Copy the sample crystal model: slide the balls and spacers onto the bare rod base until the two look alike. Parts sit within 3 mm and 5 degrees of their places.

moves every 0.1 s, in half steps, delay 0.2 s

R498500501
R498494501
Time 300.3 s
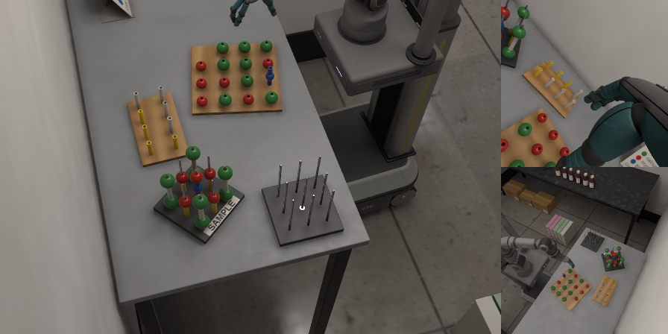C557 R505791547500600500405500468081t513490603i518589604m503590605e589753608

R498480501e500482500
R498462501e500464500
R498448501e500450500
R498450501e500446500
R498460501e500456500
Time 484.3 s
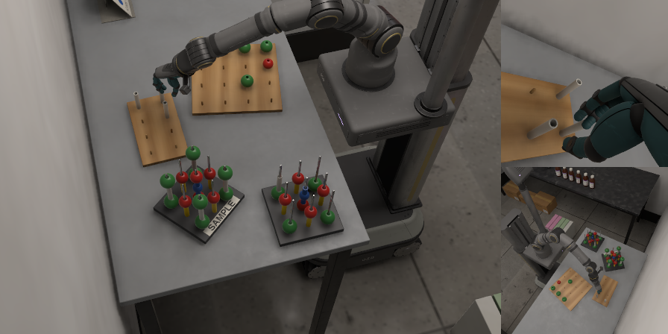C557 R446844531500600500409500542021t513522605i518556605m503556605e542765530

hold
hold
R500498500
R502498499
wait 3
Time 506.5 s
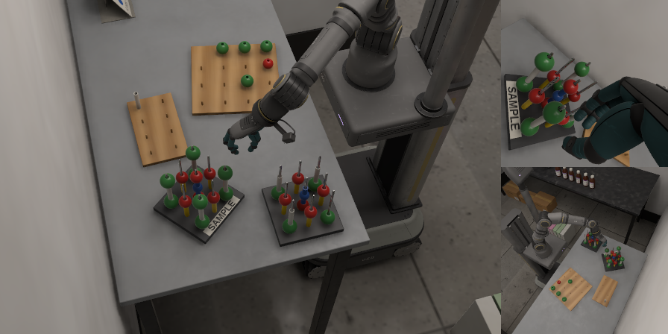C557 R493818470502600501400502491022t513522604i518556605m503557605e570750530

R399522599
R399524599499500503500
R401526599
R401528599
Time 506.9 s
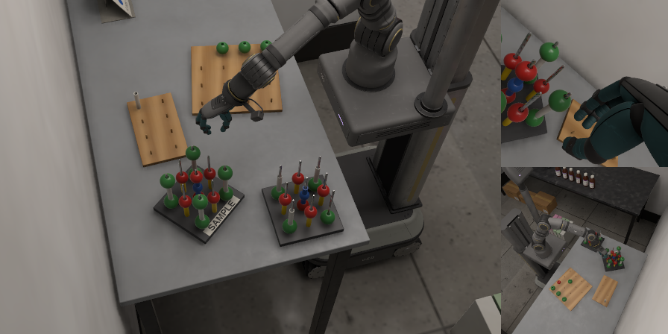C557 R474822489502600501400502491022t513522604i518557605m503557605e564751532

R401530599
R401532599
R401534599
R403536598
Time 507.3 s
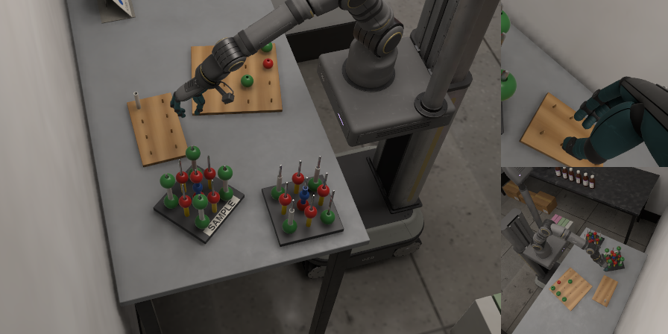C557 R458828505501600501400501491022t513522604i518557605m503557605e554754535

R403536598499500503500
R403538598
R404540595
R405542593
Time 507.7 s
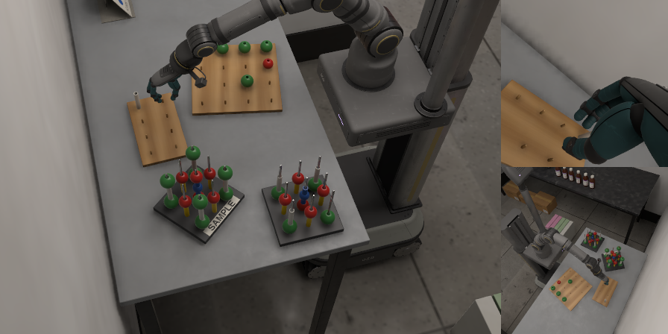C557 R441834522501600501400501491022t513522604i518557605m503557605e542762540

R413542585
R423540577
R440534562499500503500
R457526545
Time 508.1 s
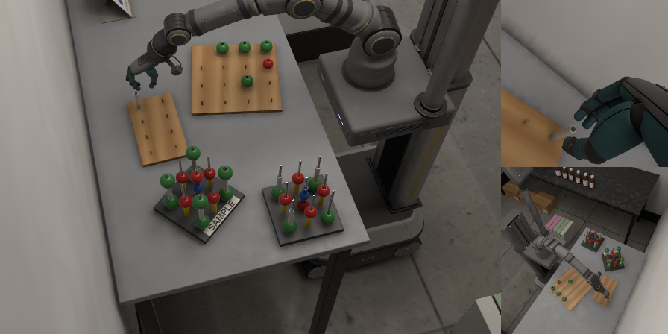C557 R428840535501600501400501491022t513522604i518557605m503557605e529775547

R475516525
hold
hold
hold
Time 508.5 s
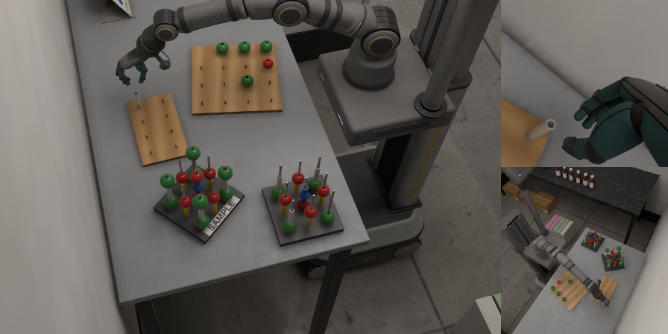C557 R422844540500600500400500491022t513522604i518557605m503557605e525783550

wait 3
R502498499
R504498499
hold
hold
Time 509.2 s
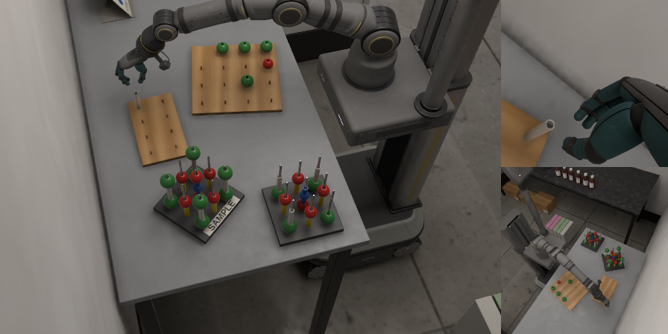C557 R423844540500600500400500491022t513522604i518557605m503557605e525783550

hold
R501510491
R502520482
R503532475
R503536475t500502500i500498500m500498500
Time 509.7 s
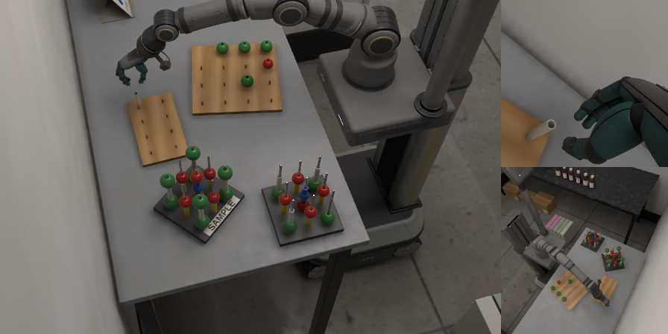C557 R423845539500600500400500491022t513522604i518557605m503557605e525783550

R502534478t500503500m500499500
R501530485t500501500i500499500m500499500
R502518493t499503500i500496500m500496500
R501510497t499503500i500496500
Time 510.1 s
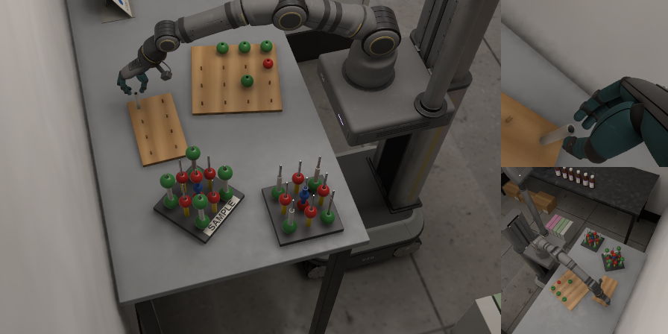C557 R423851535500600500400500491019t513524604i518555605m503556605e525785548

Ri500496500m500495500
Rt500503500i500496500m500495500
Rt500503500i500496500m500495500
Rt500503500i500495500m500495500
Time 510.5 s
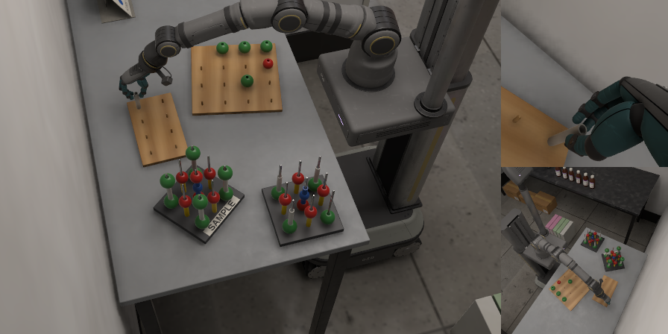C557 R423852535500600500400500491011t513527604i518551605m503551605e525785547

Rt500503500i500495500m500495500
R500496500t500499500m500501500
R500482500t500504499i500498499m500499499
R502464499t501509497i499497498m500498498
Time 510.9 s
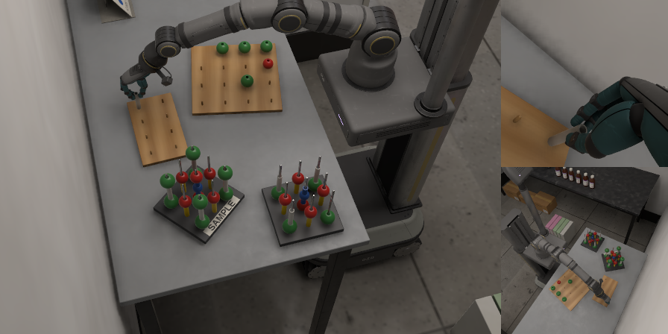C557 R423852534500600500400500491007t513527605i518547606m503547606e525785547

R514440492500502500500t501511497i499497498
R531426479500504500500t501507498
R558424460500508500500m501496499
R583432442498512501500i500496499
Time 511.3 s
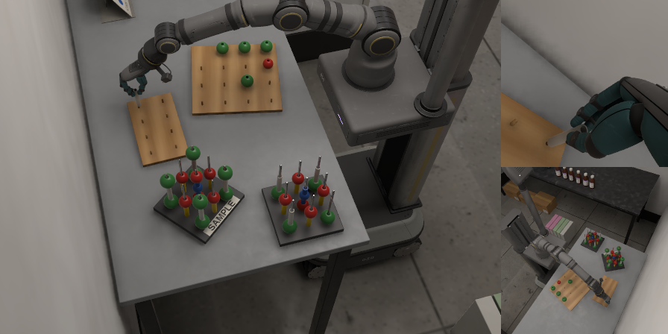C557 R424846534500600500400500492005t513530604i517547605m503548605e527780546

R600440431498514501500t500506498
R607446426498516501500t500508498i500495498m500496498
R609450427500516500500t500509497i500494498
R610454425499518498500t500510497m500495498
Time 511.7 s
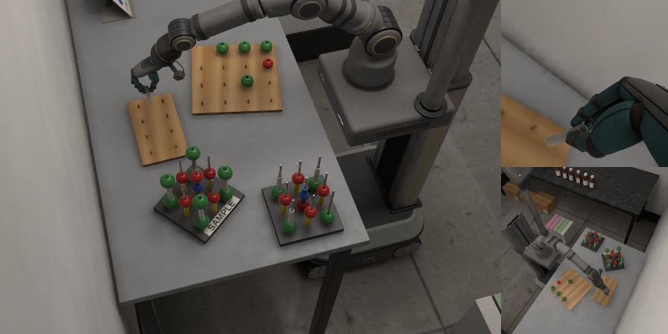C557 R438834524499600499400499498005t513529604i518547605m504547606e540763539

R612456424499518498500
R611458422500520500500
R611460422500520500500
R611460422500520500500
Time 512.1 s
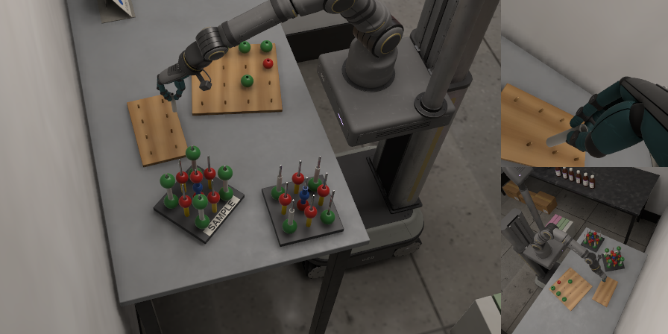C557 R459826509498600499400498510004t513530604i518546605m503547606e557754533

R610462423500520500500
R611464422500520500500
R611466422500520500500
R611466422500520500500
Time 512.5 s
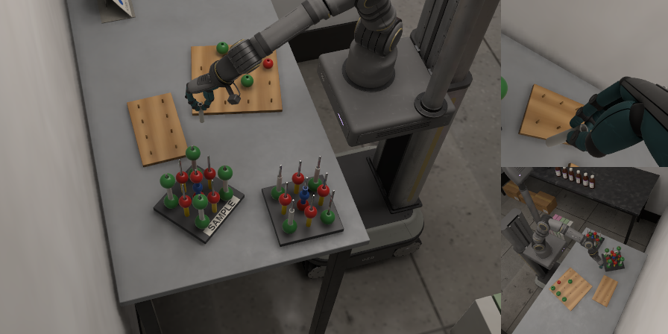C557 R475820497497600498402498520004t513530604i518545605m503548606e569749532

R611468422500520500500
R613470420500520500500
R613470420501520502500
R614474419501520502500
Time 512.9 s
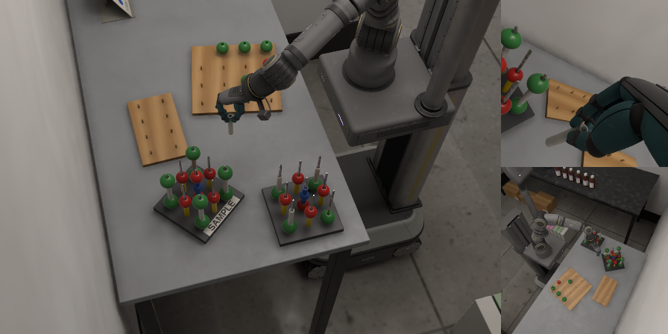C557 R497814482497600498405497532004t513530604i518545605m503548606e576747533

R614476419501518502500
R614480419500518500500
R613484420500518500500
R615488421500518500500e529526443
